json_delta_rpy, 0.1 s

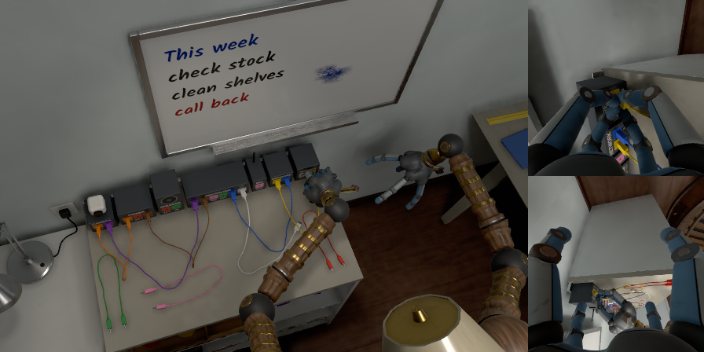R 744 -405 94, 9 49 -86, -59 73 36, 195, tips 0 -110 179, 109 0 179, 0 109 179, -109 0 179. L 864 -161 58, 78 -10 -62, -52 -65 -55, 4, tips 0 18 176, 6 4 169, -4 -6 169, -21 -6 176. Base. Camera 67 357 1755, 44 -17 -88, -29 -96 4

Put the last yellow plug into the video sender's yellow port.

{"left": {"position": {"x": 1.1, "y": 0.2, "z": 0.2}, "rotation": {"roll": 0.3, "pitch": -0.1, "yaw": 0.1}, "grip": 0.00}}
